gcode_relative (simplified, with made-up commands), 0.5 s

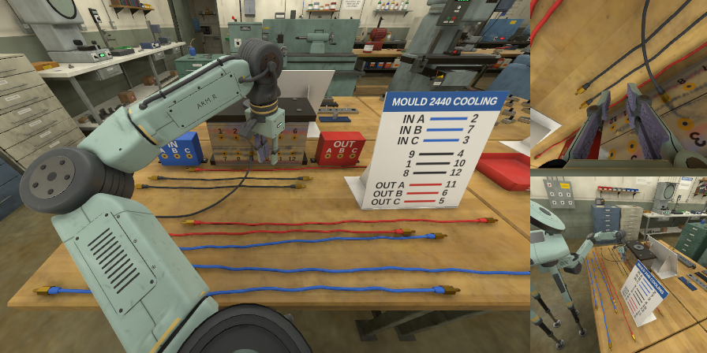R 654 -139 104, 11 -12 -99, 80 61 2, 26. Base. Head -14 41. Camera 237 -21 405, 73 -19 -66, -25 -97 0

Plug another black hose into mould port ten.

G91 G1 X-16.6 Y-25.9 Z-4.6 A0.1 B0.5 C-20.0 S25.9
